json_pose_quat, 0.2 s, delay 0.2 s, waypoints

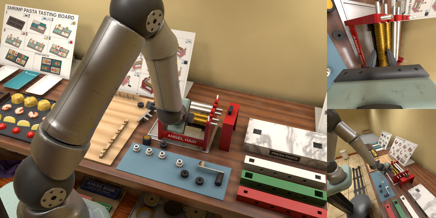R 561 -146 109, 76 0 -65, 65 1 76, 30. Base. Camera -286 -372 777, 76 28 -59, 35 -94 2
{"arm": {"position": [0.561, -0.146, 0.109], "rotation": [0.298, 0.638, 0.645, 0.297], "gripper": 0.030}, "base": [0.000, 0.000, 0.000]}

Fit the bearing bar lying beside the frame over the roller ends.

{"arm": {"position": [0.528, -0.116, 0.159], "rotation": [0.284, 0.654, 0.653, 0.255], "gripper": 0.076}, "base": [0.000, 0.001, 0.000]}
